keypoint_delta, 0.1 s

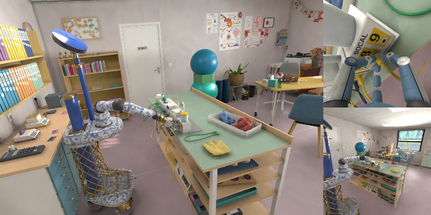R 83 748 1413, 73 64 26, -60 77 -22, 12, tips 0 -10 143, 14 9 146, -14 8 146. Base. Camera 1660, -3 36 93, 100 8 0

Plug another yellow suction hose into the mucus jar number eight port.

R501500501494509498509490503t501501499i489496494m512496494 B500500500
